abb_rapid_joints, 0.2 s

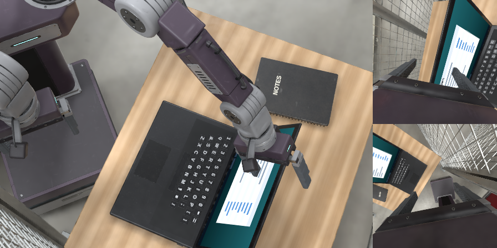R joints -37 31 79 0 70 37, 401 68 408, 0 0 -100, 0 -100 0, 110. L joints 30 69 62 0 21 -76, 590 496 193, 40 23 -89, -63 -63 -45, 110. Torso joints 750. Camera 832 199 1423, -33 12 -94, 38 93 -2
T_ROB_R: MoveAbsJ [-36.8,31.2,78.7,0.0,70.2,36.8], vmax, fine, tool0;
T_ROB_R: g_MoveTo 110.0;
T_ROB_L: MoveAbsJ [30.1,69.3,61.8,-0.3,21.2,-76.4], vmax, fine, tool0;
T_ROB_L: g_MoveTo 110.0;
Set_torso [749.7];

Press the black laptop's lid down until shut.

T_ROB_R: MoveAbsJ [-36.8,31.0,79.0,0.0,70.1,36.8], vmax, fine, tool0;
T_ROB_L: MoveAbsJ [29.3,69.5,62.4,0.1,27.9,-75.4], vmax, fine, tool0;
